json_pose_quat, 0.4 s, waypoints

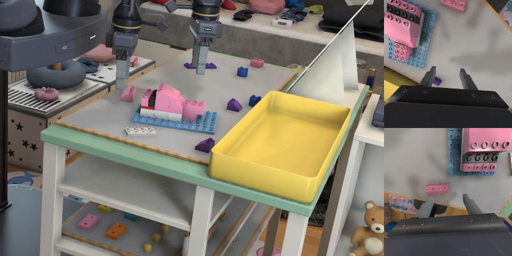R 360 -124 65, 0 0 -100, 33 -94 0, 74. L 507 -3 103, 0 0 -100, -51 86 0, 59. Base. Camera 1007 -1461 545, -30 88 -37, 92 36 12
{"right": {"position": [0.360, -0.124, 0.065], "rotation": [0.000, 0.986, 0.169, 0.000], "gripper": 0.074}, "left": {"position": [0.507, -0.003, 0.103], "rotation": [0.000, -0.265, 0.964, -0.002], "gripper": 0.059}, "base": [0.000, 0.000, 0.000]}

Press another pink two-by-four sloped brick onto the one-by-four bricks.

{"right": {"position": [0.362, -0.089, 0.057], "rotation": [-0.002, 0.986, 0.170, 0.001]}, "left": {"position": [0.520, 0.149, 0.090], "rotation": [-0.001, -0.396, 0.918, -0.001], "gripper": 0.042}}
